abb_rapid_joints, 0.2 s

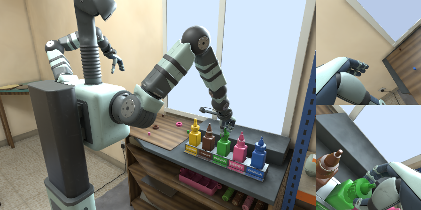R joints 151 23 -19 118 -6 7 -24, 484 -359 155, 0 1 -100, 100 -9 0, 35, tips 11 14 104, 20 62 105, 5 61 105, -8 36 47. L joints 170 53 47 109 81 -17 -35, 440 330 394, 0 0 -100, -99 -17 0, 81, tips 13 10 103, 18 -89 104, 3 -89 105, -11 -90 102. Torso joints 702. Base. Camera -377 -681 593, 72 61 -32, 64 -77 -2
T_ROB_R: MoveAbsJ [151.2,22.7,-18.5,118.5,-5.7,7.1,-24.3], vmax, fine, tool0;
T_ROB_R: g_MoveTo 35.0;
T_ROB_R: Set_thumb [11.4,14.0,104.1];
T_ROB_R: Set_index [20.0,61.9,105.0];
T_ROB_R: Set_middle [5.4,61.2,105.4];
T_ROB_R: Set_ring [-8.3,36.3,46.5];
T_ROB_L: MoveAbsJ [169.7,53.3,47.4,109.0,81.1,-16.8,-34.9], vmax, fine, tool0;
T_ROB_L: g_MoveTo 80.6;
T_ROB_L: Set_thumb [12.6,10.3,103.3];
T_ROB_L: Set_index [17.7,-89.0,104.3];
T_ROB_L: Set_middle [3.4,-89.5,105.3];
T_ROB_L: Set_ring [-10.6,-90.1,102.1];
Set_torso [702.5];
Set_base [0.0,0.0,0.0];

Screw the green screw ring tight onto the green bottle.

T_ROB_R: MoveAbsJ [148.2,12.2,-11.5,120.9,12.0,10.9,11.3], vmax, fine, tool0;
T_ROB_R: g_MoveTo 20.2;
T_ROB_R: Set_thumb [14.0,32.1,100.3];
T_ROB_R: Set_index [18.9,53.1,103.3];
T_ROB_R: Set_middle [5.1,52.9,103.2];
T_ROB_R: Set_ring [-8.3,36.4,46.5];
T_ROB_L: MoveAbsJ [169.6,53.3,47.4,108.9,81.0,-16.8,-35.0], vmax, fine, tool0;
Set_base [0.0,0.1,0.0];
